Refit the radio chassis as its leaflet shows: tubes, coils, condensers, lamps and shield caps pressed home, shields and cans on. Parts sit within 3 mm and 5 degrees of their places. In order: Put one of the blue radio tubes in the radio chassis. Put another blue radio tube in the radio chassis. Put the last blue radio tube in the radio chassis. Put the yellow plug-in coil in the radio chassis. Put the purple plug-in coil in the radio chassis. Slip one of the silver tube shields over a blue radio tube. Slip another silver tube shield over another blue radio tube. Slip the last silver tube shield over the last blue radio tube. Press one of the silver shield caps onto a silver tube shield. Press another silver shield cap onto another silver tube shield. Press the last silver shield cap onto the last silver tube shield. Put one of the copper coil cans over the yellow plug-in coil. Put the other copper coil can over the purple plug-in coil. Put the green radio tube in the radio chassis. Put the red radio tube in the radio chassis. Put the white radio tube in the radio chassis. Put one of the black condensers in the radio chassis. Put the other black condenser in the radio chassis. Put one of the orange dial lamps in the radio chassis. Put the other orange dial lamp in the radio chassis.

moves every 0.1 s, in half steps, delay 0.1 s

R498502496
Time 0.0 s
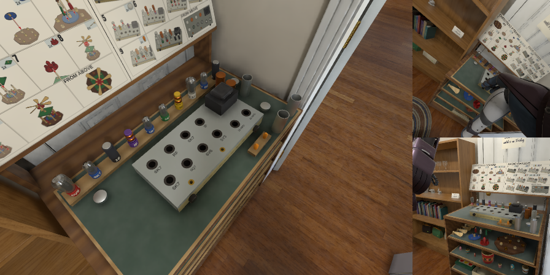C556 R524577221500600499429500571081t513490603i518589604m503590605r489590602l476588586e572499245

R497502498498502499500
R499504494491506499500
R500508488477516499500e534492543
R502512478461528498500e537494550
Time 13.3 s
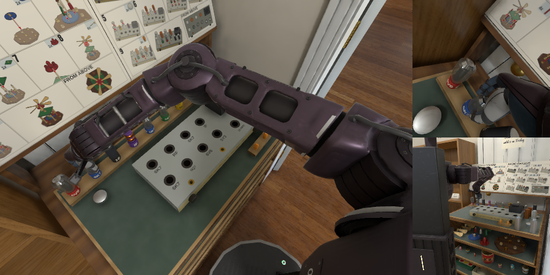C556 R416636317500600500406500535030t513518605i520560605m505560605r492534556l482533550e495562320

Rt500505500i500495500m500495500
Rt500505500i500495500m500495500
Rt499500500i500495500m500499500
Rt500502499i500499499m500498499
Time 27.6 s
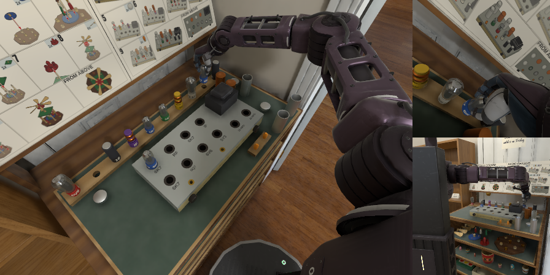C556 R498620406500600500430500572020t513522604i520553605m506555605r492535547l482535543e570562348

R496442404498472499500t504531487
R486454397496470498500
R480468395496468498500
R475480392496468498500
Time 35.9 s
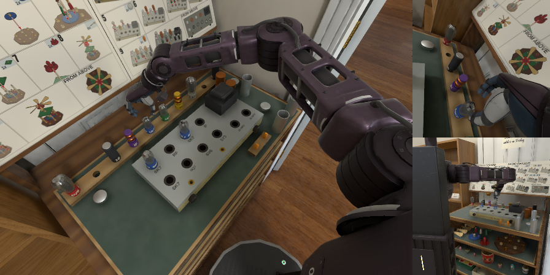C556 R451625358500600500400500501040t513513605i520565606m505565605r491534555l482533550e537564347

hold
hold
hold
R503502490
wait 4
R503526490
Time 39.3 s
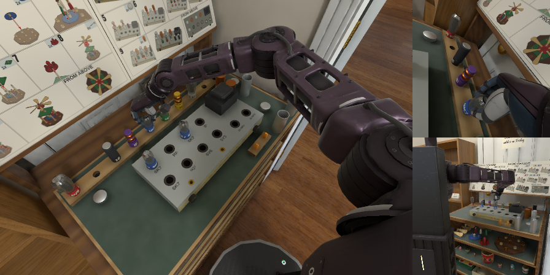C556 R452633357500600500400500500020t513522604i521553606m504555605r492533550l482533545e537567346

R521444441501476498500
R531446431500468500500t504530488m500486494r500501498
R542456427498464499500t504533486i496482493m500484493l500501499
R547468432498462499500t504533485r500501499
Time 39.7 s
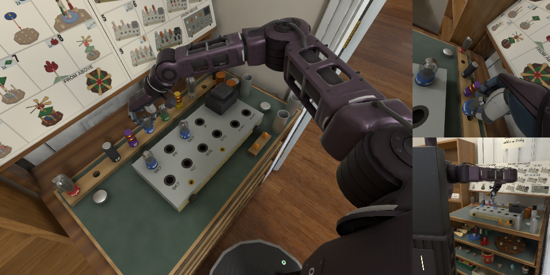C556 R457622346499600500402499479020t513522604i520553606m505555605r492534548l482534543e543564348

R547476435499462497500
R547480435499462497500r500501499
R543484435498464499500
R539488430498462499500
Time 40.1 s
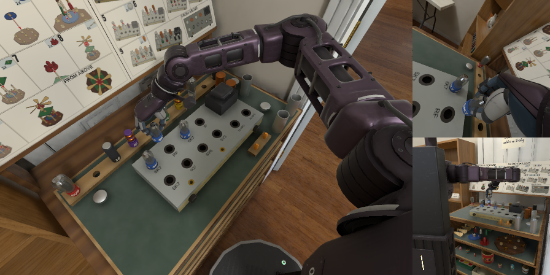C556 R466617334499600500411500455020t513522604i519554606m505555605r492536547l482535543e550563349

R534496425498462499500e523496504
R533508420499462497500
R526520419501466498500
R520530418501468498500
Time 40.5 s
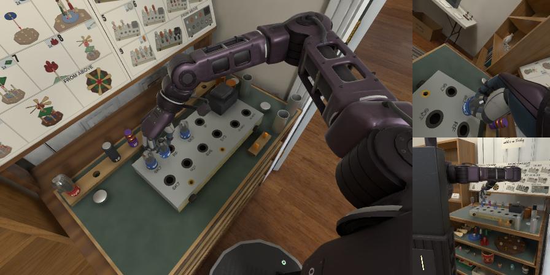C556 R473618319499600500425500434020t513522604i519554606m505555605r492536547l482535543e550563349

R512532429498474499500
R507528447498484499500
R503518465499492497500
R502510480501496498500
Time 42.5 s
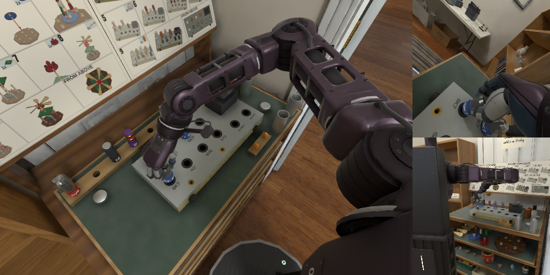C556 R474623308500600500435500424020t513522604i519554606m505555605r492536547l482535543e545565348

R501508494
R501512494
R501516494
R501518494
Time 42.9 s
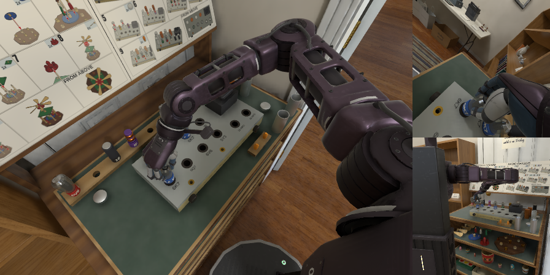C556 R475625308501600499435500424020t513522604i519554606m505555605r492536547l482535543e545565348

R501518494
R498520495t504532486i498480492r500501500
R498520495
R501522494
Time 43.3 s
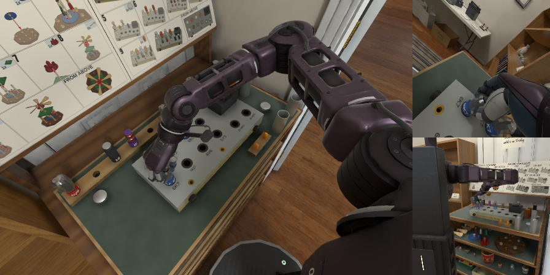C556 R474628308500600499435500424019t513522604i523552605m505555605r492536547l482535543e544566348

R501526494
hold
Ri494485494
R501522494
R501520494
R500506496
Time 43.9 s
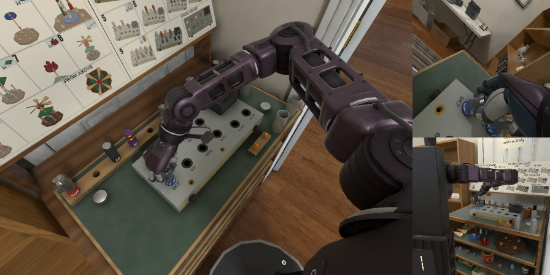C556 R474628308500600500435500424019t512522604i522551605m505554604r492536547l482535543e544567348

R500492496
R500492496
R501492494i495483493
hold
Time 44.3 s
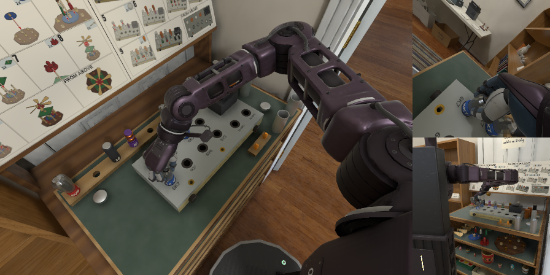C556 R474628308501600499435500424019t513522604i523552606m505555605r492536547l482535543e545567348

hold
Rt503525491i496487495m500488495
R501496494t501509498i498495499m500496499
Rt500499500i500501500m500501500
Rt500497500i500503500m500503500
Rt500496499i501505499m500505499
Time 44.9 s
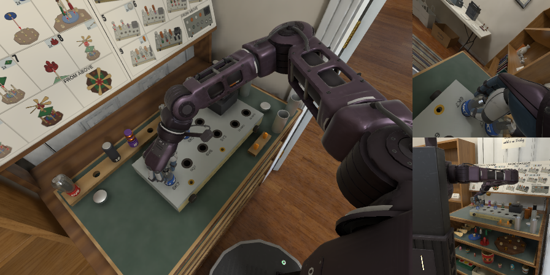C556 R474627308501600499435500424024t512519605i522555606m505557606r492536547l482535543e545566348

Rt500492499i500512499m500510499r500498502l500500502
Rt500495500i498510500m500506500r500499502l500499503
Ri498505500r500498505l501498505
Rt500501500i498500500l500499502
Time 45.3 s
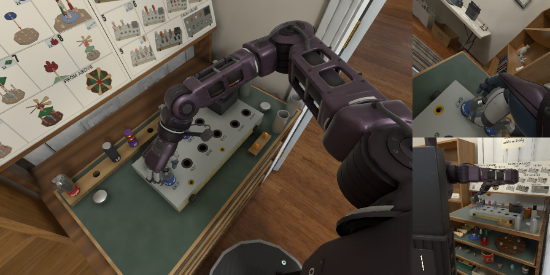C556 R474627308501600499435500424039t512513604i521565605m505565605r492535550l482534546e545566348

Rt500501500l500500501
R501500494r500500502l500500501
R501484494
R500462500500502500500r500500502
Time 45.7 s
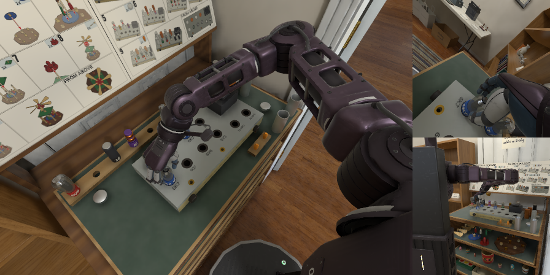C556 R475626308501600499435500424038t512514604i520564605m505564605r492534553l482533548e545566348

R500446521500510500500l500500501
R502442547501518498500r500500502l500500501
R502458576501528498500l500500501
R502478592500534500500l501500502
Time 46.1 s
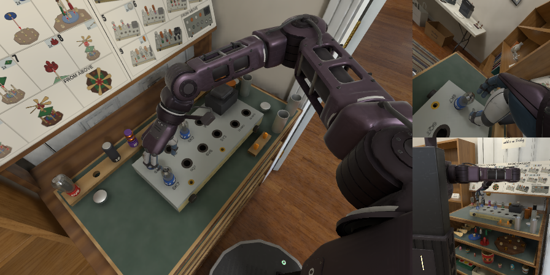C556 R475615318501600499427500432038t512514604i520564605m505564605r492534555l482533549e551563349

R502496597500538500500
R503504591501540498500
R500508587503540499500
R499512581503540499500
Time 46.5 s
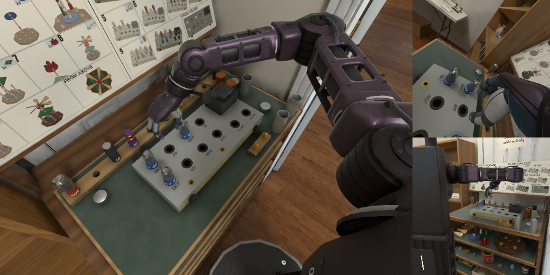C556 R475615338501600499411500455038t512514604i520564605m505564605r492534556l482533550e559563349

R500514580503538499500e521498500
R501514578501540498500e513498501
R498514579500540500500e509500500
R500518580500538500500e502504501
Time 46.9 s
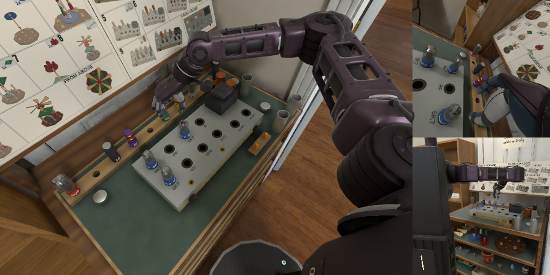C556 R475617356501600499402500482038t512514604i520564605m505564605r492534556l483533550e561562349

R499520584503538499500
R500524587503538499500
R499526584503534499500
R501524578503528499500
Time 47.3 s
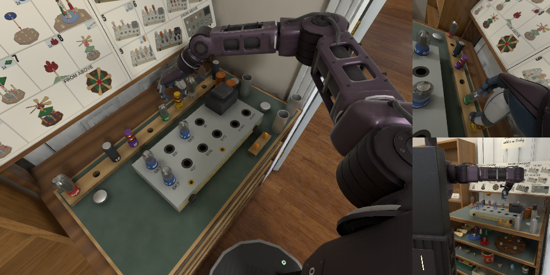C556 R475622375500600499400500508038t512514604i520564605m505564605r492534556l483533550e558563349

R500520557501520498500
R501516535500512500500
R500508512502506501500
hold
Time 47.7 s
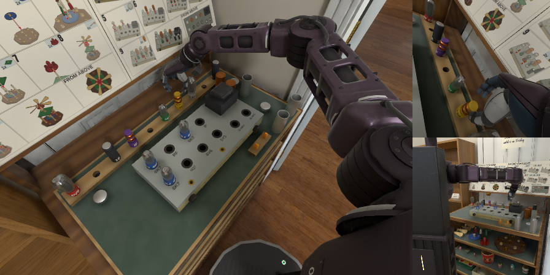C556 R475625386500600499402500518038t512514604i520564605m505564605r492534556l483533550e554564349

hold
R501500489
hold
hold
R500524488
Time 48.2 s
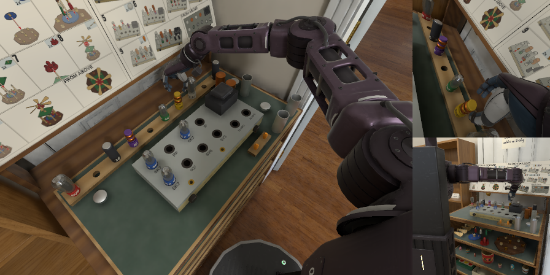C556 R475625386500600500402500518038t512514604i520564605m505564605r492534556l483533550e554564349

R500548488
R501554489
R502544488
R502524488
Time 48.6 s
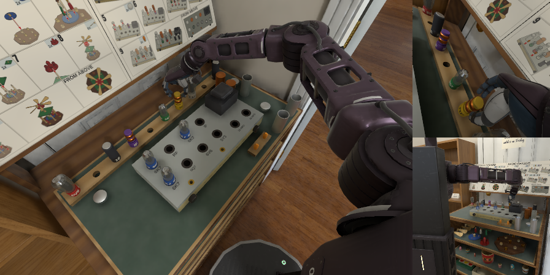C556 R475634386500600499402500518038t512514604i520564605m505564605r492534556l483533550e552568349

hold
hold
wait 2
Rt500505500i500495500m500495500
hold
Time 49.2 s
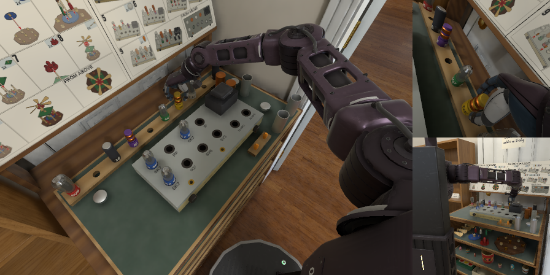C556 R475636386500600499402500518037t512514604i520564605m505564605r492534556l483533550e551568349

Ri500495500m500495500
Rt500503500i500495500m500495500
Rt500503500i500495500m500495500
Rt500503500i500495500m500495500
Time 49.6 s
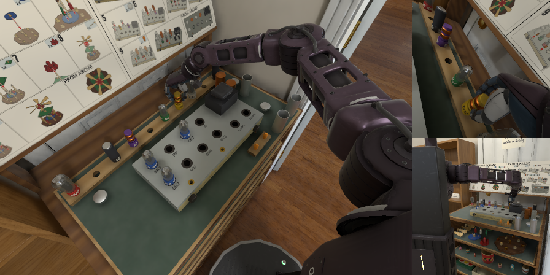C556 R475636386500600499402500518025t513519604i520557605m505557605r492534556l483533550e551568349

Rt500504500i500494500m500495500
Rt500501500i500494500m500495500
Rt500503499i499498499m500498499
Rt501508498i499498498m500498498r500500498l500500498
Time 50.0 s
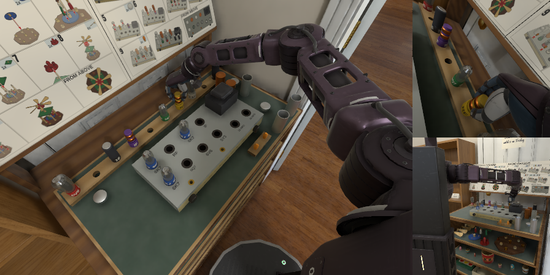C556 R474636386499600499402500518020t512520605i521552606m505553606r492534556l483533550e551568349

R504500489
R502500488t501509499i499496499m500496499r500500497l500500498
Rl500500498
R501500489r500500498
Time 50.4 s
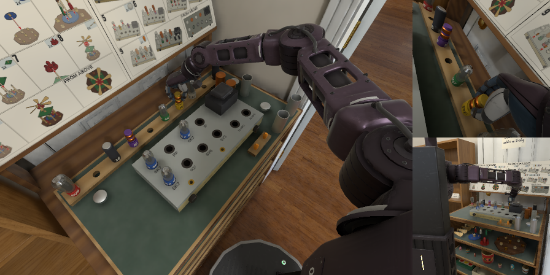C556 R475636386499600500402500518019t513522604i520553605m506553605r492534553l482533548e551568349

R501500489
R502486488
R501468482499498497500
R500446463499494497500t500508498i500495499m499495498r499501499l500501499
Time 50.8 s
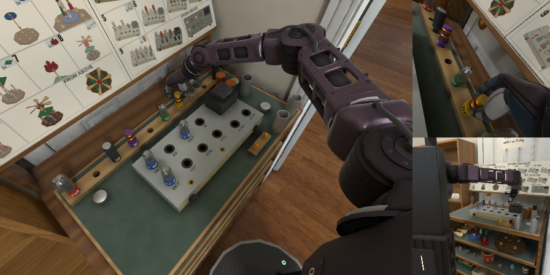C556 R474634385500600499401500517018t513522605i520553605m506553606r492534552l482533547e552567349

R501432441500490500500t500510498m499494498
R500428418500486500500t500512497i499493498m500493497r500501498l500501499
R494434403499482497500
R485454391499478497500t501514496i499493498m500492497r500501498l500500498
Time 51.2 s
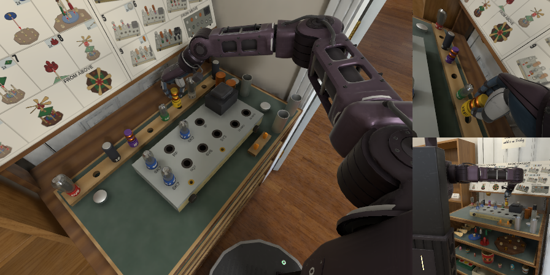C556 R474620372500600500400499508017t512523605i520552605m506553606r492535550l482534546e559563349

R481476385499476497500e502492501
R483498381498476499500t502516495i499492498m499491496r500501498l500501498e499496502
R491514379498476499500
R500528388498480499500
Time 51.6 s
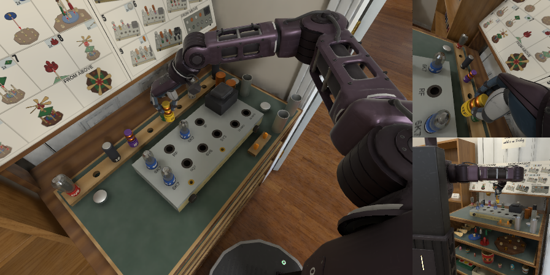C556 R471618350500600500400500492017t512523604i521551606m505553606r492536548l482535543e558562349

R507532401498484499500
R508528422498490499500
R507522442499492497500
R502512467
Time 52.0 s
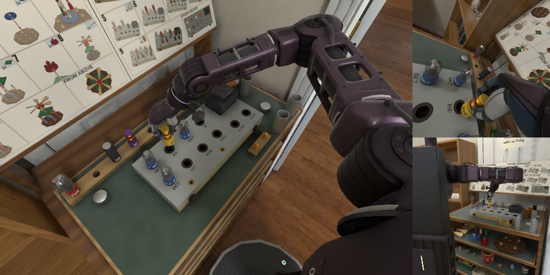C556 R472623335500600500401500484016t512523604i521551606m505553606r492536548l482535543e556564349

R501508482498498499500t502510497i498495498m500493497r499500499
hold
R501502494
hold
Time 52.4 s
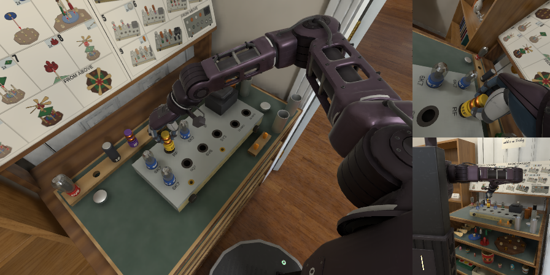C556 R472623334500600499401500483017t513523604i520552605m505553605r491536547l481535543e556564349

R499502493502500501500
R498506492503500504500
R498508492503500504500
R499508493
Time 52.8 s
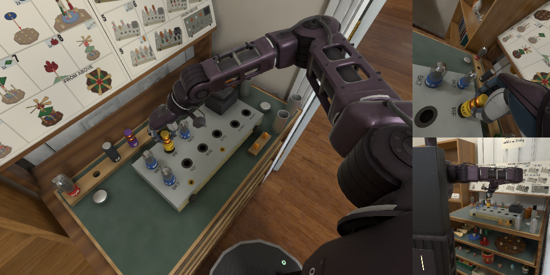C556 R471624334498600501401498483017t513523604i520552605m505553605r491536547l481535543e556564349

R500510491
R500514491
R500512491
R500508491
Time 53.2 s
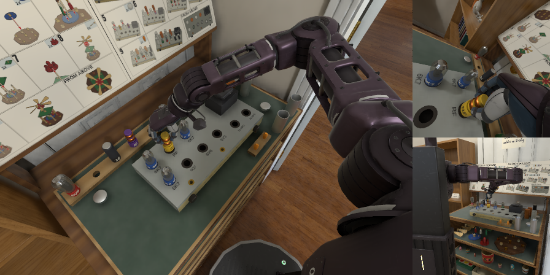C556 R471626334497600501401497483017t513523604i520552605m505553605r491536547l481535543e556564349

hold
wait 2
R503508490500498500500t500515496i499493498m500491497
R503514490t500516496i499492498
R503520490500500500500m500491496
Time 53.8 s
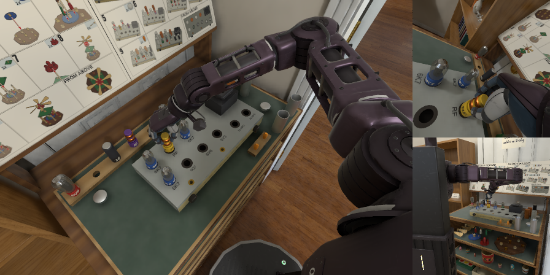C556 R471627334497600501402497483017t512523604i520552605m505553606r491536547l481535543e556565349

R501522489
R500526491t502519494m499490495
R500530491t503521493i498492497m499489495
Rt503523492i498490496
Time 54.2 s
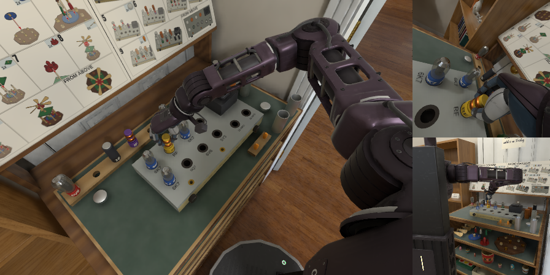C556 R471627333495600501401496483016t511523604i520550605m505553605r491536547l481535543e556565349

R501530494t503518495i498492497m500490496
hold
Rt503516496i499493498m500491497r500500501
R499512493t502510498i499496499m499494498l501499501
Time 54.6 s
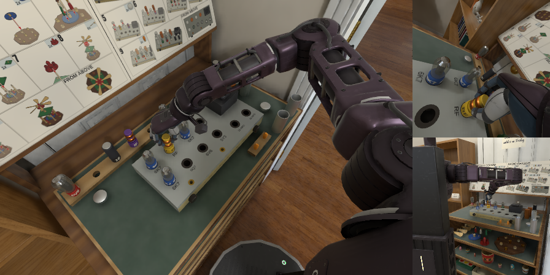C556 R471628333495600501401496483016t512522604i520550605m506553605r491536547l481535543e556565349

R499498493t502508498i500497499m500495498r500499502l501499502
R499494493m500495498r500499503l501499502
Rt501510498i499496499l500499502
Ri499495498m499495498
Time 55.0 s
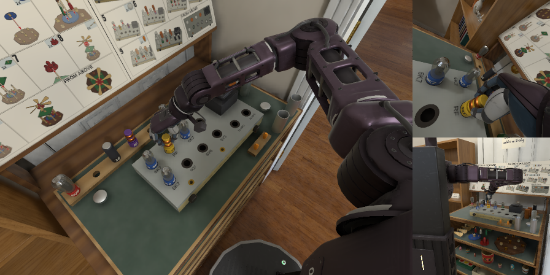C556 R471627334497600501401497483017t513522604i521551605m506553605r491535550l482534545e556565349

Rt500512497i498494498m499494498
Rt501513497
Rt500507499i499497499m500497499
Rt501500500i501500500m501500500
R499500493t500498500i501502500m500503500
Rt500496500i500504500m500505500
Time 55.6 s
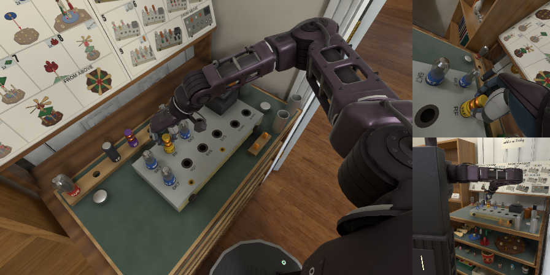C556 R471627334497600501401497483020t513520605i521552605m506553606r491535551l482533546e556565349

Rt500491500i501513500m500511500r500500501l500500501
Rt500491499i499511500r500500502l501499502
Rt500496500l501499502
Rt500501500r500500502l501499502
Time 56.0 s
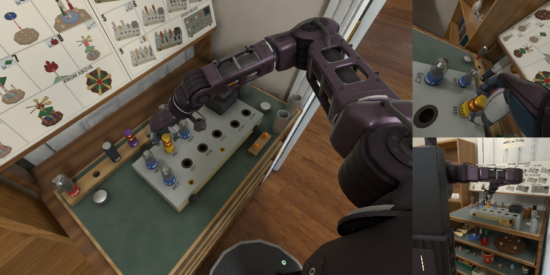C556 R471626334496600501401497483040t513512604i520564605m506564606r491535552l482533548e556565349

hold
Rr500500502l500500501
hold
Rl500501501
R500494491r500499501
R500472491
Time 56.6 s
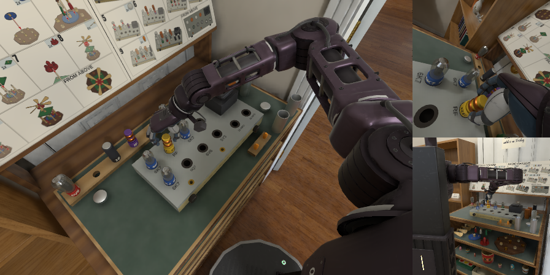C556 R471626334497600501401497483038t513514605i520564605m506564606r491534555l482533550e556565349

R485456499
R454452509e478484502
R423470519499500497500e444488499
R401498526500500496500e420498492
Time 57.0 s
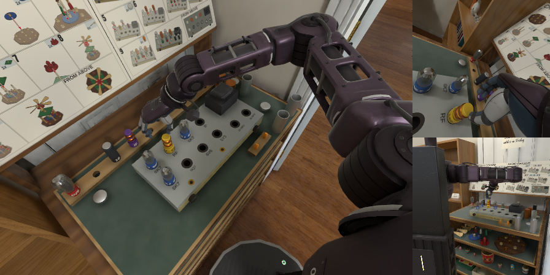C556 R463617337497600500401497483038t513514605i520564605m506564606r491534555l482533550e550562349

R397524526500500496500e412510486
R407536524499500497500
R425538520
R447532514
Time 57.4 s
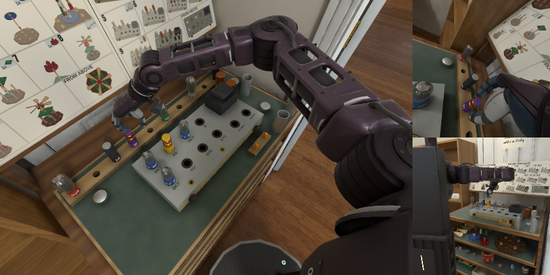C556 R444623343500600499401500483038t513514605i520564605m506564606r491534555l482533550e530564344

R471522507
R489510499501502498500
hold
R504500493
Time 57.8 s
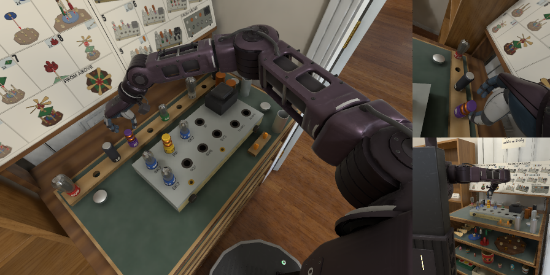C556 R439625345501600499401500484038t513514605i520564605m506564606r491534555l482533550e525566342

hold
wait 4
R505500496
hold
R504500493
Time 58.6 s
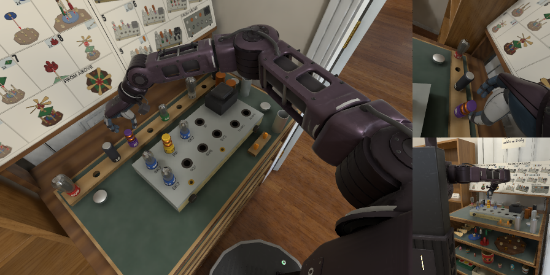C556 R440625345500600500401500484038t513514605i520564605m506564606r491534555l482533550e525566343

hold
R502504492
R504526493
R504548493
R504554493
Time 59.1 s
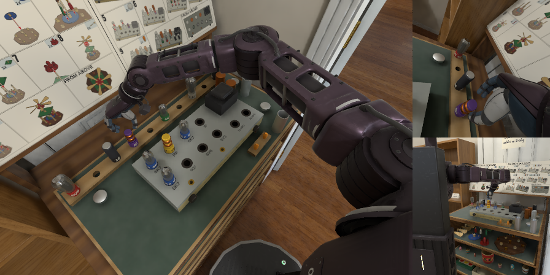C556 R440629345501600499401500484038t513514605i520564605m506564606r491534555l482533550e525568342

R502546492
R503526490
hold
hold
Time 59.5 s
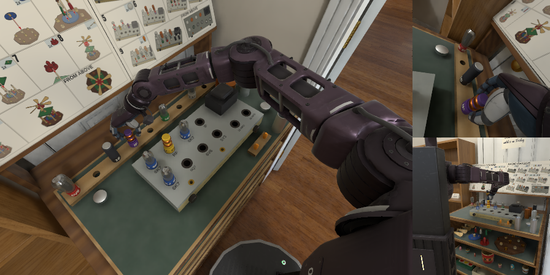C556 R440636345501600499401500484038t513514605i520564605m506564606r491534555l482533550e524571341

hold
Rt500506500i500495500m500494500
hold
R504500493t500506500i500495500m500494500
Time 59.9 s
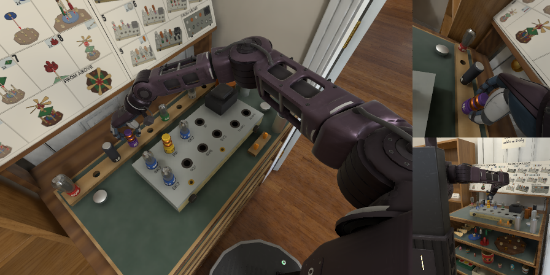C556 R440636345500600499401500484030t513518605i520561605m506560606r491534555l482533550e524571341

Rt500505500i500495500m500494500
Rt500505500i500495500m500494500
Rt500505500i500495500m500493500
Rt500500499i500494500m500499499
